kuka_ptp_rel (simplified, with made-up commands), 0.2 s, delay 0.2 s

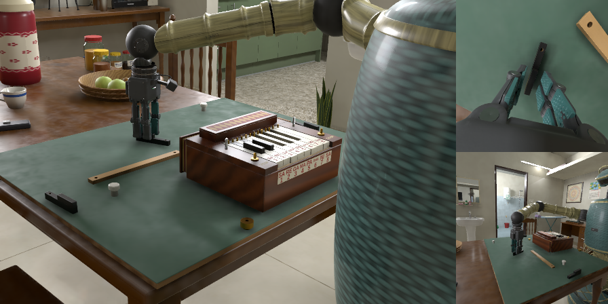R joints 101 28 69 75 103 78 -159, 903 -128 47, 0 0 -100, -40 92 0, 30. Torso joints 506. Base. Camera -169 682 508, 64 -68 -36, -72 -70 3

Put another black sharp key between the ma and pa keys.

PTP_REL {A1 0.02, A2 0.02, A3 0.02, A4 -0.02, A5 0.04, A6 0.06, A7 -0.06}
GRIP(6.1)
